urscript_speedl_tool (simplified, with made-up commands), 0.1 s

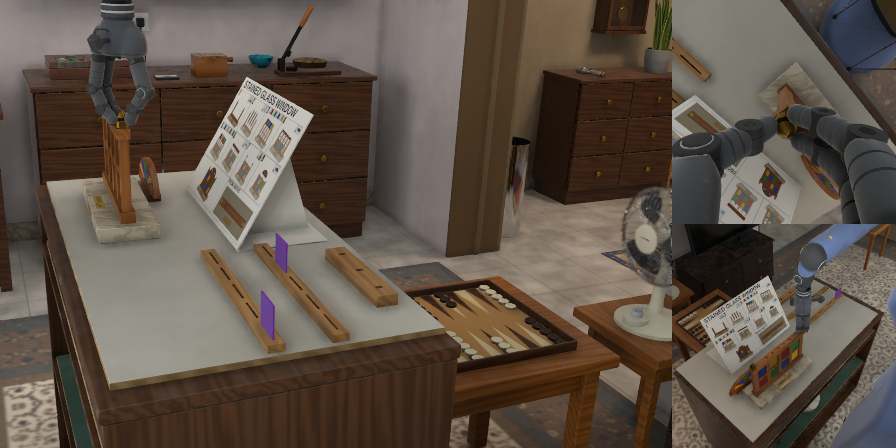R -394 346 1548, 0 100 -1, -92 0 40, 11, tips 0 -18 176, 15 12 177, -15 19 177. Base. Camera 610, 1 34 94, 100 -4 0

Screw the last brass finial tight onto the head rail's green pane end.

speedl(in_tool([0.000, 0.000, 0.000, 0.00, -0.02, 1.81]), a=5)
rq_move(255)
set_thumb([0.000, 0.000, 0.000])
set_index([0.000, 0.000, 0.000])
set_middle([0.000, 0.000, 0.000])
set_base([0.000, 0.000, 0.00])
